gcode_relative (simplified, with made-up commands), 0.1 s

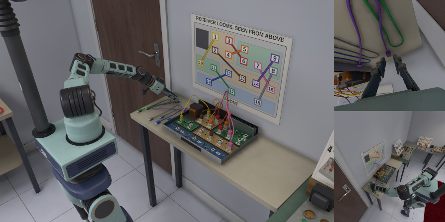R 703 248 38, 65 -29 -71, 41 91 0, 28. Base. Camera -343 -969 991, 53 65 -55, 75 -66 -6

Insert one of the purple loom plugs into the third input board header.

G91 G1 X0.5 Y0.0 Z-2.1
